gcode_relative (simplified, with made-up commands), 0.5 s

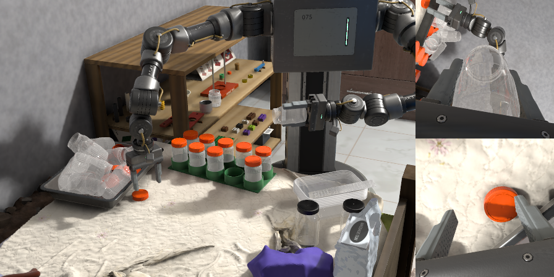R 492 -609 56, 0 0 -100, 60 -80 0, 72. L 443 -154 268, 17 -99 0, 19 3 98, 54. Base. Camera 1943 -280 923, -90 -7 -44, -6 100 -5

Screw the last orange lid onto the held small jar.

T1 G91 G1 X-0.9 Y-19.1 Z11.2 A0.0 B-0.1 C19.4 S72.4
T2 G91 G1 X0.0 Y0.0 Z0.0 A0.0 B0.0 C0.0 S44.7
